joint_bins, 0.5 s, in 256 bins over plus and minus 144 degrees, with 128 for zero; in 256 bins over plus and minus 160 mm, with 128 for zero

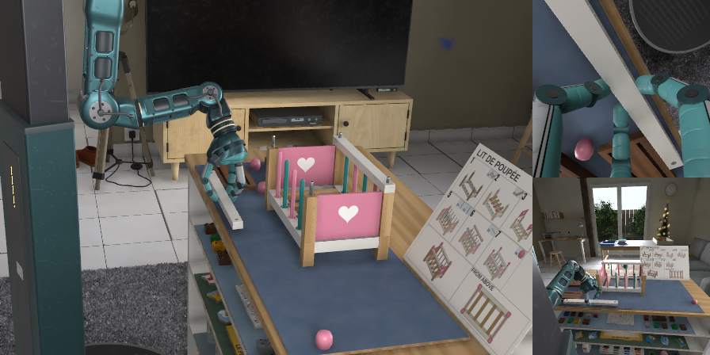R joints 15 -13 113 -36 -81 -117, 306 -126 42, 0 0 -100, -20 98 0, 27, tips 0 -20 150, 23 13 152, -17 10 150. Torso joints 745. Base. Camera -617 -1673 795, 52 77 -36, 84 -54 4

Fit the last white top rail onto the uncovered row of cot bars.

128 128 130 128 126 127 21 128 128 128 128 128 128 128 128 128 128 128 128 128
